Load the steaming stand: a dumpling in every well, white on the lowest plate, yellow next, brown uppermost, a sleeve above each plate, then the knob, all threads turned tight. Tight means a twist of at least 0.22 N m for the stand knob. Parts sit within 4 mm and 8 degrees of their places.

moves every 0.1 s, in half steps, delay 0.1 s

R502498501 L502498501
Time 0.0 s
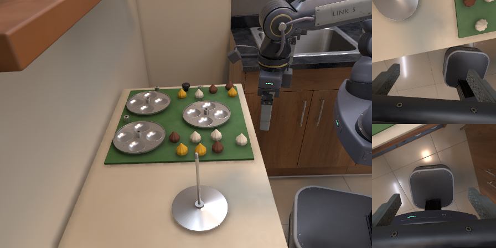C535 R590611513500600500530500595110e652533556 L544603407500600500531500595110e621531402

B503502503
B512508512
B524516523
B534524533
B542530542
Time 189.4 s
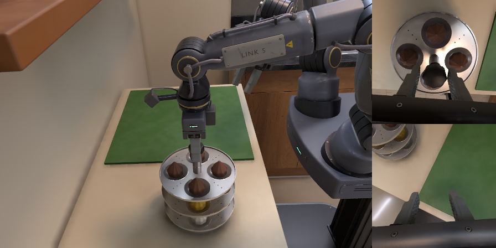C535 R534606448459588477451500587048e600526521 L499612385500600500494500600044e575536374

L502498501500398500500
L502498501500394500500
L502498501500396500500
L502498501500396500500
L502498501500396500500e501498509
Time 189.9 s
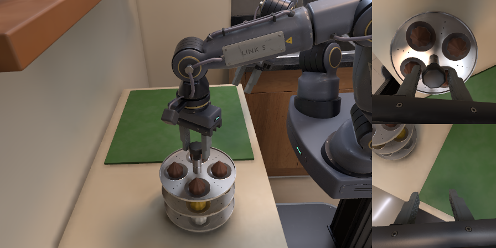C535 R534606448459588477451500587048e600526521 L499612385500600500414500552044e575534379

L504498501500394500500
L504498501500398500500
L502498501500396500500
L502500501500394500500
L502500501500394500500
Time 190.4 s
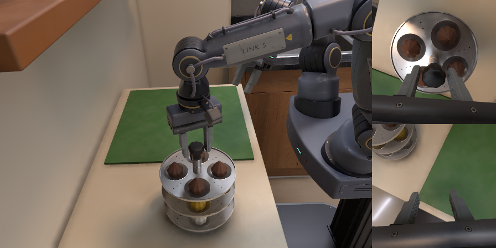C535 R534606448459588477451500587048e601527521 L499612385500600500410500457044e575533382

L502498501500396500500
L502498501499404502500
L502498501499440502500
L502498501500478500500
hold
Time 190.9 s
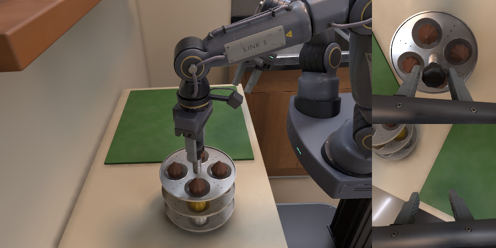C535 R534606448459588477451500587048e601527521 L499612385500600500464500407044e575532387

L502500501500500500460
L504498501500500500460
L504498501500502500460
L502498501500502500463
hold
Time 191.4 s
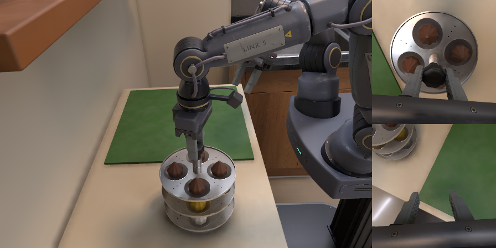C535 R534606448459588477451500587048e601527521 L499612385500600500464500407034e575532387

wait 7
L501498498
hold
hold
R502500501 L501498498499544502500
L501498498499590502500
L501498498500608500500
L501498498499610502500
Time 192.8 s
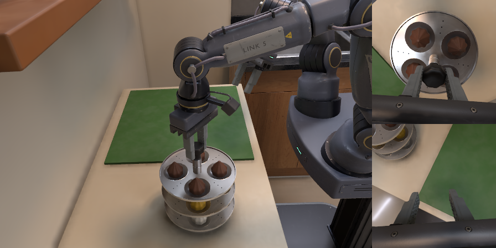C535 R534606448459588477451500587048e601527521 L499612385500600500428500430034e575533385

L501498498499608502500
L501498498499610502500
L501498498499608502500
L501498498499610502500
L501498498499610502500
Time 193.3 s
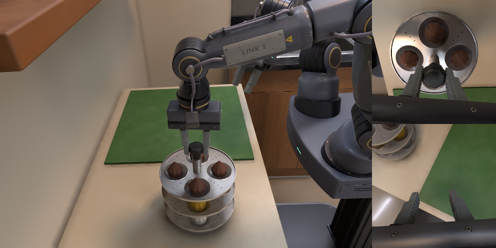C535 R534606448459588477451500587048e601527521 L499612385500600500403500523034e575534380

L501498498499610502500
L501498498499608502500
L501498498499610502500
L501498498499608502500
L501500498499612502500
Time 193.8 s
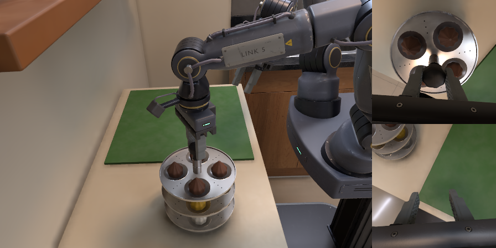C535 R534606448459588477451500587048e601527521 L499613385500600500477500597034e575535376

L501500498499612502500
L501500498499610502500
L501500498500610500500
L501500498500610500500e497510478
L500500500500608500500
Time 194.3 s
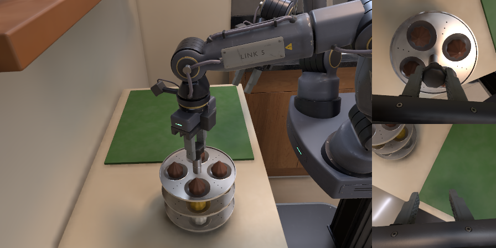C535 R534606448459588477451500587048e600527521 L499613385500600500564500577034e574537372

L501500498500610500500
L501500498500612500500
L501500498500610500500
L501500498500610500500
L501500498500608500500
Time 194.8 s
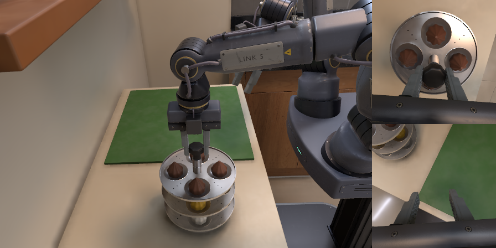C535 R534606448459588477451500587048e600526521 L499613385500600500597500477034e574539367

L501500498500610500500
L501500498500608500500
L501500498499610502500
L501500498499602502510
L501500498500564500500
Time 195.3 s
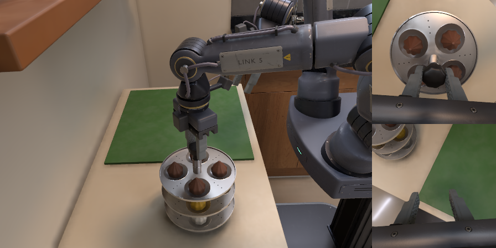C535 R534606448459588477451500587048e600526521 L499613385500600500542500409034e573541364

L501500498500526500500
hold
L502500501
hold
L503498503500494500500
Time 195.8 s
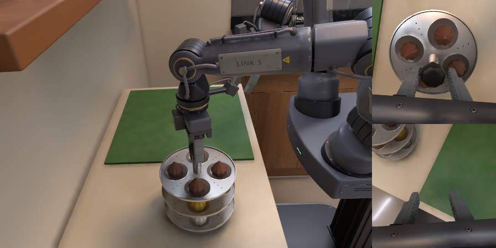C535 R534606448459588477451500587048e600526521 L499613385500600500524500403044e573542363

L504496501500458500500
L502496501500418500500
L502496501500400500500
L501498503500396500500
L502498501499396502500
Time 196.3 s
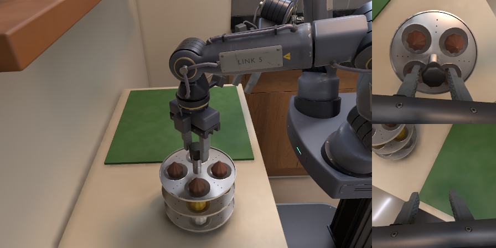C535 R534606448459588477451500587048e600526521 L499613385501600500581500441044e574540366

L502498501499396502500
L504498501500396500500
L504498501501398498500
L502498501500396500500
L501498503500396500500
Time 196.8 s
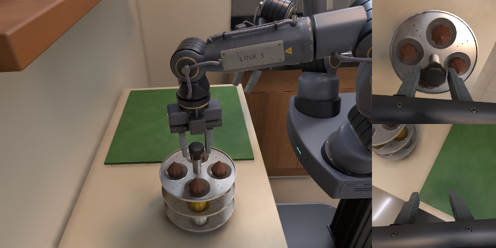C535 R534606448459588477451500587048e600526521 L499613385500600500594500534044e574538370

L501498503500396500500e499498508
L502498501500394500500
L503500499500396500500
L502498501500396500500
L502498501500396500500
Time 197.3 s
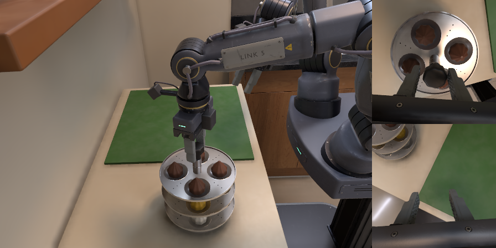C535 R534606448459588477451500587048e601527521 L499613385500600500524500597044e575536373

L502498501500396500500
L504498501500396500500
L502498501500396500500
L502498501499396502500
L501498503499398502500
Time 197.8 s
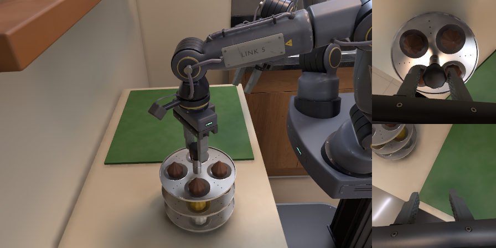C535 R534606448459588477451500587048e601527521 L499613385500600500441500581044e575535376

L504498501502396501500
L502498501502394501500
L502498501500396500500
L502500501500398500500
L502500501500396500500
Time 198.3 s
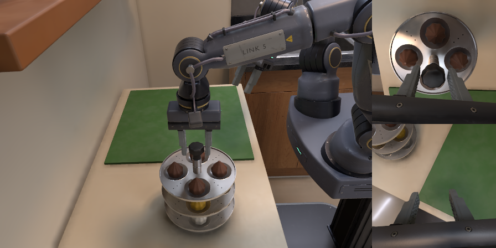C535 R534606448459588477451500587048e601527521 L499612385500600500400500498044e575534381

L502498501500394500500
L502498501500396500500
L502498501500394500500
L502498501500396500500
L502498501500404500500
